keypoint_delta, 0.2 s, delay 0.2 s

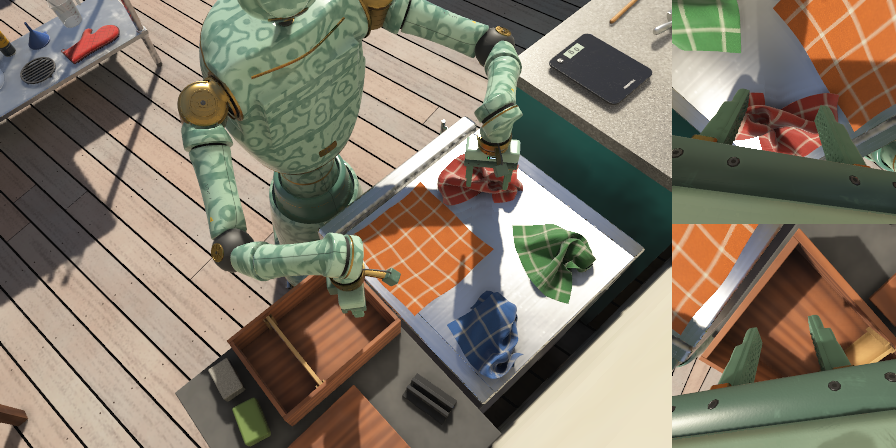R -62 1033 385, 7 100 -2, 7 -2 -100, 50. L 244 1042 664, 2 99 -14, -98 5 21, 70. Base. Camera 1177, -9 87 48, 99 10 0

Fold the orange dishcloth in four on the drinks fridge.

R543505517476500499511500506 L499501466512500532477503494 B500500500
